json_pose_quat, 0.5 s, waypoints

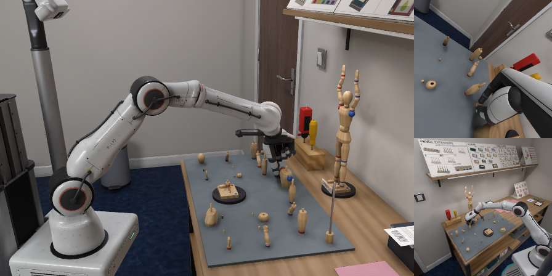R 654 467 41, 18 -2 -98, 12 99 0, 0, tips 21 51 176, 23 79 178, 9 62 101, -14 57 90, -30 56 82. Camera 626 -925 697, -16 92 -35, 99 16 -3
{"arm": {"position": [0.654, 0.467, 0.041], "rotation": [0.089, 0.059, 0.994, -0.005], "gripper": 0.000, "thumb": [0.021, 0.051, 0.176], "index": [0.023, 0.079, 0.178], "middle": [0.009, 0.062, 0.101], "ring": [-0.014, 0.057, 0.090], "little": [-0.030, 0.056, 0.082]}}

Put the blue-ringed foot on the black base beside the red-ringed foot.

{"arm": {"position": [0.655, 0.467, 0.060], "thumb": [0.022, 0.058, 0.175], "index": [0.024, 0.073, 0.176], "middle": [0.009, 0.062, 0.093], "ring": [-0.014, 0.058, 0.083], "little": [-0.030, 0.058, 0.075]}}
